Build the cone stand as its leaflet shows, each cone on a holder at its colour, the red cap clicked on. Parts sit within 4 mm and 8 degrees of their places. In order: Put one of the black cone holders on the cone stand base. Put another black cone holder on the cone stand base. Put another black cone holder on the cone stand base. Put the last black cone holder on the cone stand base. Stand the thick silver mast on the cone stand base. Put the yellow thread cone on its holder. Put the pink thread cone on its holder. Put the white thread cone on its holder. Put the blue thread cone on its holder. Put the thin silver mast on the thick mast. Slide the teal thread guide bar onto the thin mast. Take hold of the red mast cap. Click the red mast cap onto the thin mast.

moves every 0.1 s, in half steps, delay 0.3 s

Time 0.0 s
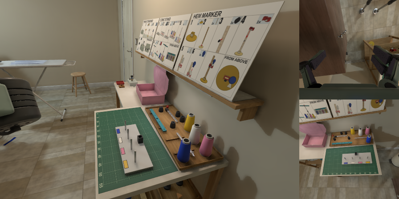C526 R419560234500600500484500599120e430537316

hold
B501501500
B502504501
B504508502
B507512502
B509516503
B511520504
B513524505
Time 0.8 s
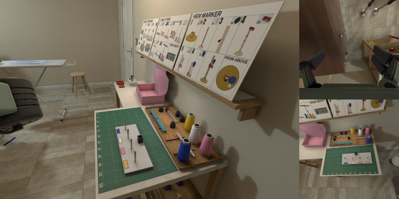C526 R420561236500600500484500599120e431537318

B515527505
B516530506
B518533507
B520536507
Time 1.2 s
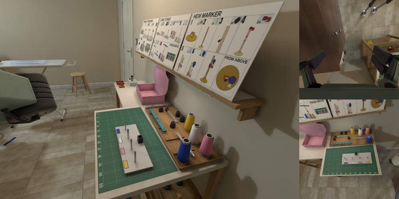C526 R424560246500600500483500598120e434537328

B521538508
B523541508
B523542509
B524544509
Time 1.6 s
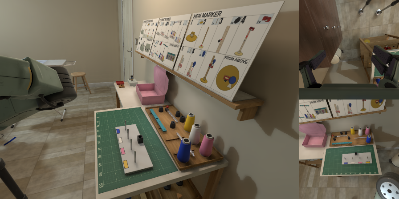C526 R430560263500600500481500598120e438537345

B525546509
B525546509
B525545509
B525547509
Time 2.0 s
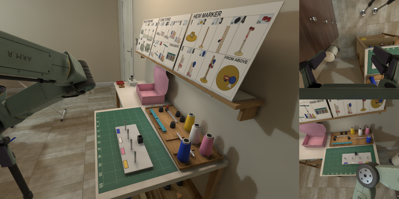C526 R438561286500600500478500598120e444537368

B525547509
B525545509
B525544509
B524543509
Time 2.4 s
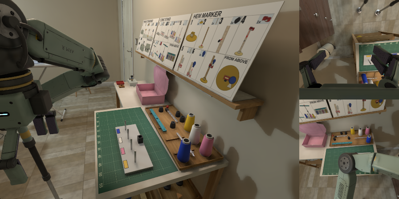C526 R445561310500600500476500597120e450537392

B522541509
B521539508
B520537507
B519534507
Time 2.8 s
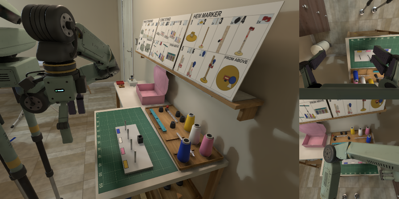C526 R453561335500600500473500596120e454537417

B517531506
B515528506
B514525505
B512521504
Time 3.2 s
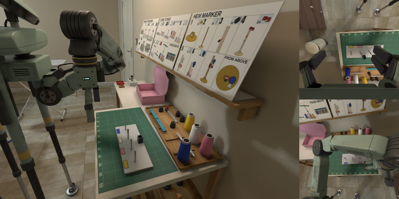C526 R458560355500600500471500596120e458537437

B510517503
B507513503
B505510502
hold
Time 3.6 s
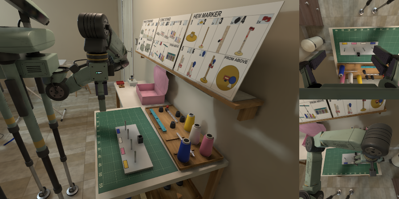C526 R461560370500600500470500595120e460537451

B501502500
hold
hold
hold
